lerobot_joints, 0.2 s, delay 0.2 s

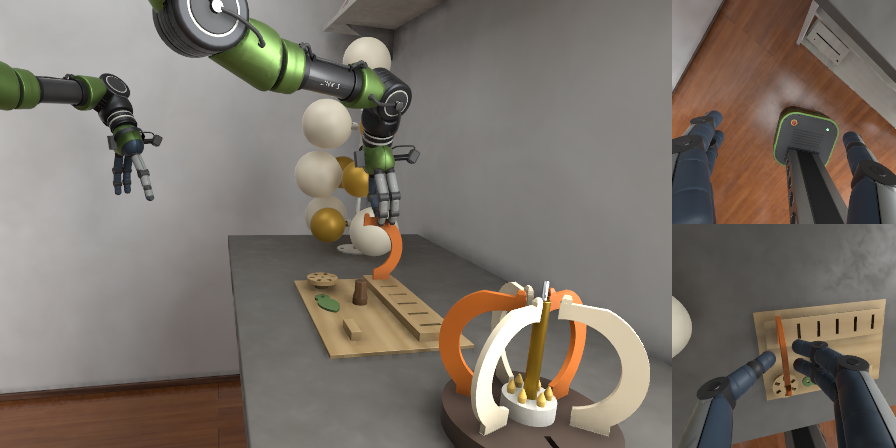R joints 2 29 56 28 -69 103, 673 -222 946, 4 -19 -98, -42 -89 16, 18, tips 0 -18 146, 12 17 147, -12 17 147. L joints 30 -18 111 41 -102 71, 346 282 946, 11 -1 -99, 14 -99 2, 126, tips 0 75 145, 12 -74 147, -12 -74 147. Torso joints 814. Camera 44 -842 1098, 62 76 -19, 78 -63 5
{"right_j1.pos": 2.3, "right_j2.pos": 29.0, "right_j3.pos": 55.7, "right_j4.pos": 28.2, "right_j5.pos": -68.8, "right_j6.pos": 103.4, "right_grip.pos": 14, "right_thumb_x.pos": 0.0, "right_thumb_y.pos": -17.8, "right_thumb_z.pos": 145.8, "right_index_x.pos": 11.5, "right_index_y.pos": 17.1, "right_index_z.pos": 146.6, "right_middle_x.pos": -11.5, "right_middle_y.pos": 17.2, "right_middle_z.pos": 146.8, "left_j1.pos": 30.0, "left_j2.pos": -17.7, "left_j3.pos": 110.5, "left_j4.pos": 41.1, "left_j5.pos": -102.0, "left_j6.pos": 71.4, "left_grip.pos": 100, "left_thumb_x.pos": 0.0, "left_thumb_y.pos": 75.2, "left_thumb_z.pos": 145.4, "left_index_x.pos": 11.5, "left_index_y.pos": -74.1, "left_index_z.pos": 146.5, "left_middle_x.pos": -11.5, "left_middle_y.pos": -74.1, "left_middle_z.pos": 146.5, "t1.pos": 814.3}

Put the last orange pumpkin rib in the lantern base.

{"right_j1.pos": 2.3, "right_j2.pos": 29.2, "right_j3.pos": 54.4, "right_j4.pos": 28.5, "right_j5.pos": -67.6, "right_j6.pos": 102.7, "right_grip.pos": 13, "right_thumb_x.pos": 0.0, "right_thumb_y.pos": -15.3, "right_thumb_z.pos": 145.8, "right_index_x.pos": 11.5, "right_index_y.pos": 15.2, "right_index_z.pos": 146.6, "right_middle_x.pos": -11.5, "right_middle_y.pos": 14.7, "right_middle_z.pos": 146.7, "left_j1.pos": 30.0, "left_j2.pos": -17.8, "left_j3.pos": 110.5, "left_j4.pos": 41.1, "left_j5.pos": -102.1, "left_j6.pos": 71.4, "left_grip.pos": 100, "left_thumb_x.pos": 0.0, "left_thumb_y.pos": 75.2, "left_thumb_z.pos": 145.4, "left_index_x.pos": 11.5, "left_index_y.pos": -74.1, "left_index_z.pos": 146.5, "left_middle_x.pos": -11.5, "left_middle_y.pos": -74.1, "left_middle_z.pos": 146.5, "t1.pos": 814.2}
